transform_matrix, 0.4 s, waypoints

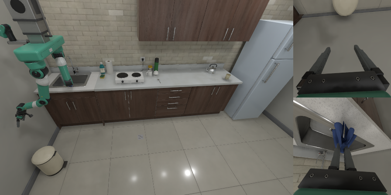R 126 -452 1008, 33 -58 -74, 87 50 0, 10. L 428 200 912, 48 0 -88, 0 100 0, 80. Base. Camera -698 1274 1983, -15 -77 -61, -99 16 4
right matrix: -0.370 0.867 0.333 0.126 0.646 0.497 -0.578 -0.452 -0.667 0.001 -0.745 1.008; gripper: 0.010
left matrix: -0.877 0.001 0.480 0.428 0.000 1.000 -0.001 0.200 -0.480 0.000 -0.877 0.912; gripper: 0.080
base: 0.000 0.000 0.000

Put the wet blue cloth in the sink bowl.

right matrix: -0.264 0.944 0.197 0.138 0.754 0.329 -0.568 -0.608 -0.601 -0.002 -0.799 0.959; gripper: 0.006
left matrix: -0.878 0.000 0.479 0.428 0.001 1.000 0.000 0.199 -0.479 0.000 -0.878 0.912
